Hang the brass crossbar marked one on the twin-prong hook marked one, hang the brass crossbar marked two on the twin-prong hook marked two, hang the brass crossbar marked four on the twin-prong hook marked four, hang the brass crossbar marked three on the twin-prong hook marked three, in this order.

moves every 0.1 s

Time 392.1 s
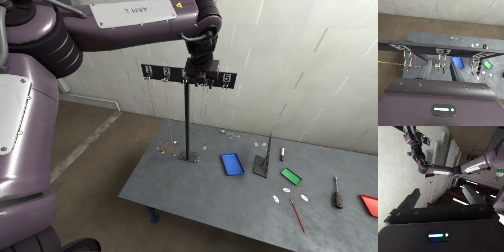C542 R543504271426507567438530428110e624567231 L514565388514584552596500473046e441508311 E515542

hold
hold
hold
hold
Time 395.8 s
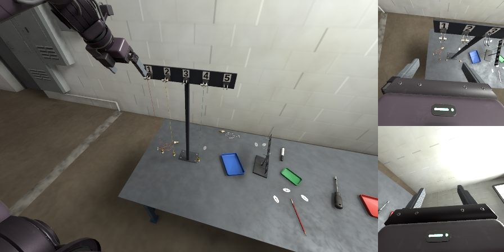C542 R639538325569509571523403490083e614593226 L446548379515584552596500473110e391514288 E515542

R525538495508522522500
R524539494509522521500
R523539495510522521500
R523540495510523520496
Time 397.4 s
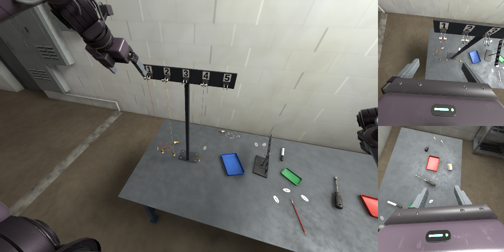C542 R672608321560577480486485402066e609589249 L446548379515584552596500473110e391514288 E515542

R504535496513530508500
R502533495512530506500
R500528494509526505500
R499522494506521503500
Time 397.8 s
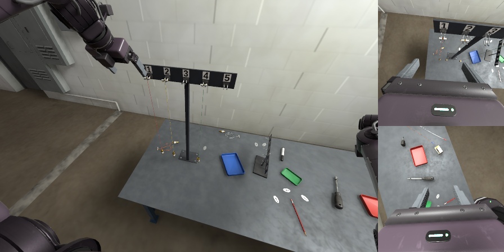C542 R674623319540587471445498417062e605587258 L446548379515584552596500473110e391514288 E515542

R498515495504514502500
R498509497503509501497
R499503498
hold
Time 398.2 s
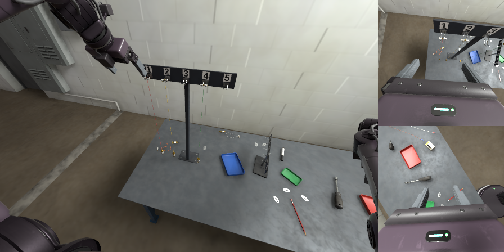C542 R673628319534589469432500426061e604585261 L446548379515584552596500473110e391514288 E515542

hold
hold
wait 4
R499498497 L500499498
R498498496
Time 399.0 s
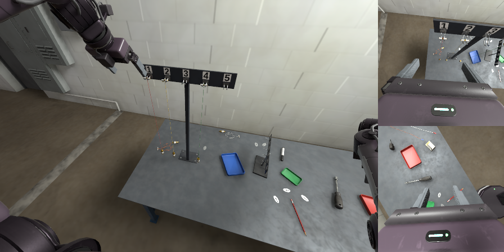C542 R673628318534589469433500426059e604586261 L446548379515584552596500473110e391514288 E515542

hold
R499499498
hold
E499500
E484495
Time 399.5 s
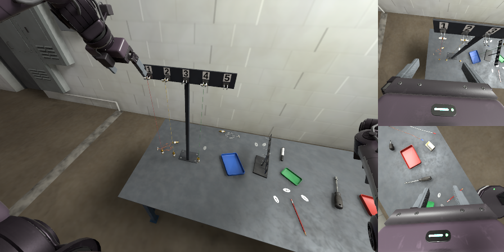C542 R673628318534589469433500426059e604586260 L446548378515584552596500473110e391514288 E515542

E455486
E421476
E396469
E388466
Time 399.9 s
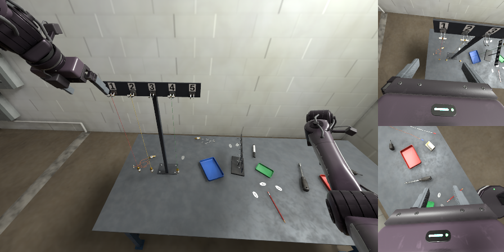C537 R643629362541589480456500410059e592588287 L407550358500584554600500500110e380515256 E499537

E400470
E430479
hold
hold
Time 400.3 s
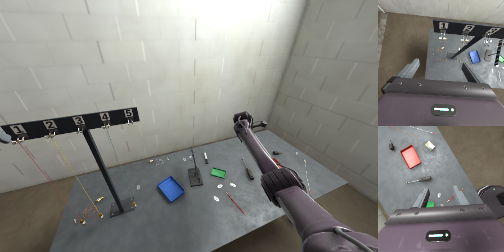C531 R588632403545589495489500401059e566590315 L369552318481584551594500535110e378517212 E479531

hold
hold
hold
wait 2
B502500503
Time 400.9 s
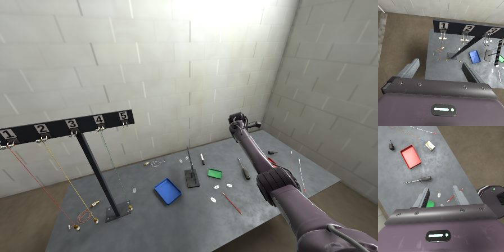C531 R585632404546589496491500400059e565590316 L367552316480584551593500536110e378518210 E478531

B507498509
B514497518
B522496528
B529495536
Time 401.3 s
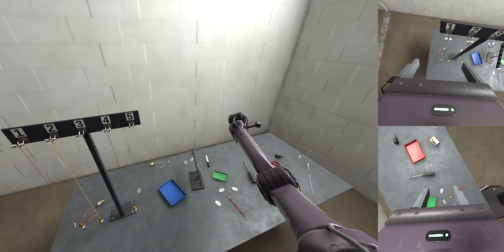C531 R585632405545589496491500400059e563590318 L367552316480584551593500536110e377517212 E478531

B534493543
B538493548
B542493553
B544493556
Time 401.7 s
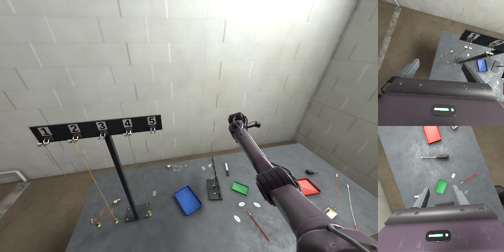C531 R585632404545589496491500400059e564590317 L367552316480584551593500536110e378517210 E478531

B545492558
L499500498 B546492559
B545492557
B542493553
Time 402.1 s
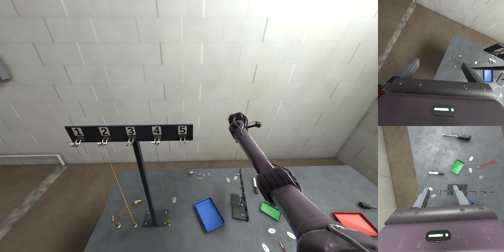C531 R585632404546589496491500400059e564590316 L367552316480584551593500536110e378517210 E478531

B538493549
B534494544
B529495538
B523496529
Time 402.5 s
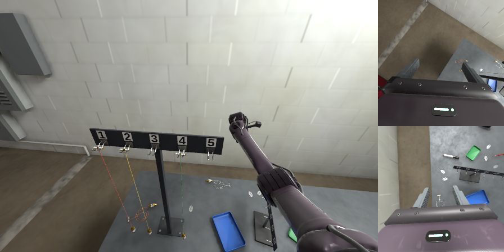C531 R585632404546589496491500400059e565590315 L367552315480584551593500536110e378518209 E478531

B516496520
B508498511
hold
hold
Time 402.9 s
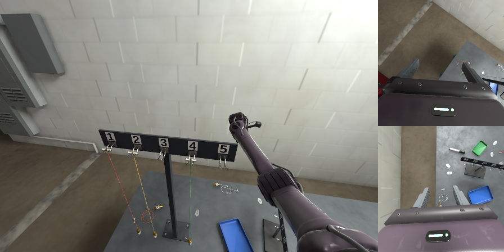C531 R585632404546589496491500400059e565590315 L367552315480584551593500536110e379518209 E478531

hold
hold
hold
hold
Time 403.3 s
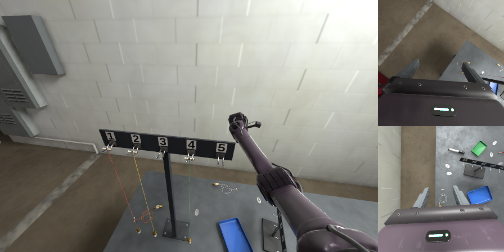C531 R585632405546589496491500400059e564590317 L367552316480584551593500536110e378517211 E478531

hold
hold
hold
R500499497 L501500498
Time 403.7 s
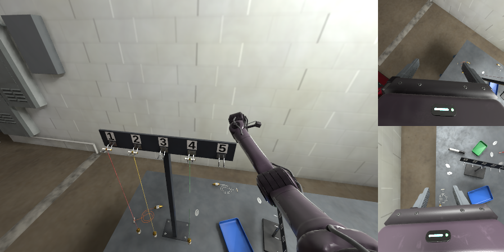C531 R585632404546589496491500400059e565590316 L367552315480584551593500536110e378518210 E478531

R500503498e496500503 L500503499e501502504
R500507499e496504503 L500508499e501506504
R500510499e497508502 L500511499e501510504
R500513499e497512502 L500514499e501513504
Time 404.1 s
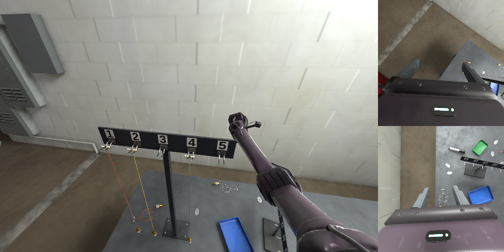C531 R585632404546589496491500400059e564590317 L367552316480584551593500536110e378518210 E478531

R500517498e497516502 L501517498e501517504
R500520497e497518502 L501520498e500520504
R500524498e496518502 L500524498e499522503
R500524498e495518502 L500525498e499521503
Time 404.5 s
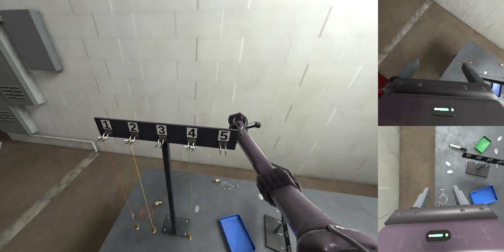C531 R585633404546589496491500400059e564590317 L367553316480584551593500536110e378518210 E478531

R500521498e496517502 L500521499e500519503
R500519498e497517502 L500518499e501518504
R501518498e497517502 L501518498e501519504
R501519498e497518502 L501519498e501519504
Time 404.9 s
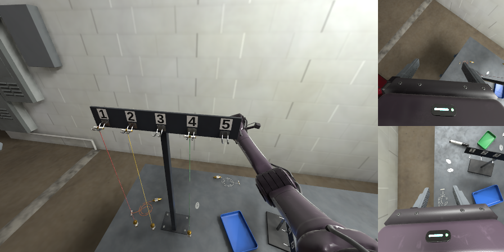C531 R585634404546589496491500400059e564590316 L367554316480584551593500536110e378518210 E478531

R501519498e497518502 L501520498e501519504
R500520498e497518502 L500521499e500520503
R500519498e497517502 L500520499e500519504
R500518498e497516502 L500518498e501518504
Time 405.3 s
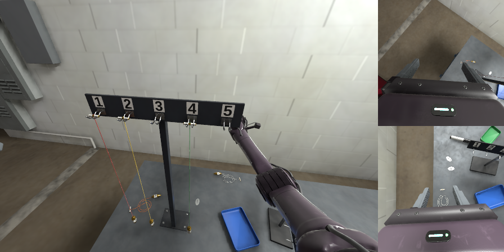C531 R585634404546589496491500400059e564590317 L367554316480584551593500536110e378518210 E478531

R500518498e497517502 L500518498e501518503
R500520498e497518502 L501520498e501519503
R500520499e497518502 L501520499e501519504
R500518499e497517502 L500518499e501519504
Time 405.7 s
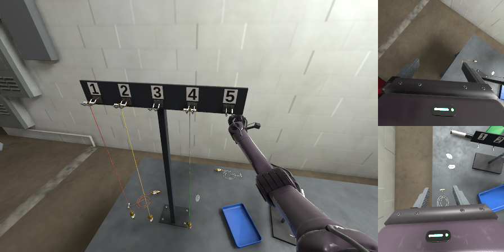C531 R585634405546589496491500400059e564590317 L367554316480584551593500536110e378518210 E478531

R501519498e497517502 L500519499e500519504
R501519498e497517502 L501520498e500519503
R500519498e497517502 L501519498e501519503
R500519498e497518502 L500519498e501519503
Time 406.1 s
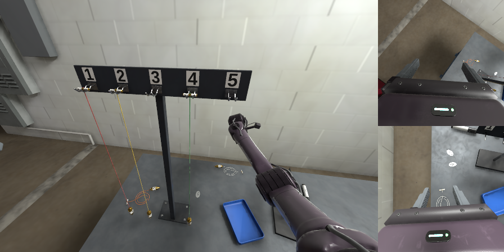C531 R585634404546589496491500400059e564590317 L367554316480584551593500536110e378518210 E478531

R500520498e497518502 L500520499e501519503
R500518499e498518502 L500519499e501519504
R500519499e498518502 L500520499e500520504
R501519498e497518502 L501520499e500520503
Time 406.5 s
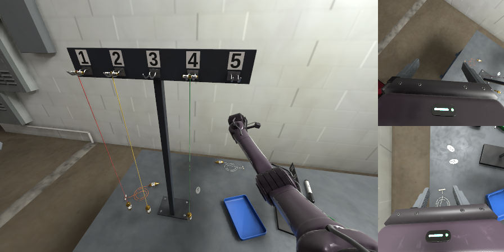C531 R585633405546589496491500400059e564590317 L367554316480584551593500536110e378518211 E478531

R500519498e497518502 L501519498e501519503
R500520498e497519502 L500520498e501520503
R500521498e497519502 L500521499e500520503
R500519499e498518502 L500520499e500519503
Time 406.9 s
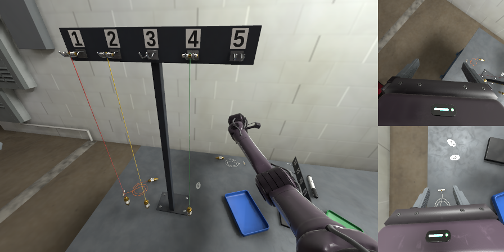C531 R585633404546589496491500400059e564590317 L367554316480584551593500536110e378518211 E478531

R500518499e498517502 L501519499e501519503
R501518498e498518502 L501518498e501519503
R500517498e498518502 L500516498e501518504
R500513499e499516502 L500513499e502516504
